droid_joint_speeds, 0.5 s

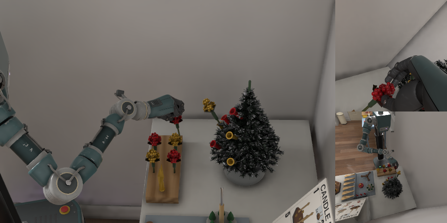R joints 39 37 -56 104 5 -47 52, 629 -49 173, 46 12 -88, 84 27 48, 22, tips 15 29 124, 24 66 125, 7 65 125, -10 40 59, -21 39 54. Torso joints 700. Camera 466 -1380 1530, 7 70 -71, 98 -17 -6

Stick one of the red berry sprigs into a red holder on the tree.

[0.43, 0.20, -0.17, 0.23, 0.27, -0.07, -0.47, 0.94, 0.001, 0.006, 0.000, 0.000, -0.007, 0.000, -0.002, -0.007, 0.001, 0.000, 0.003, -0.006, -0.002, 0.004, -0.005, -0.002]
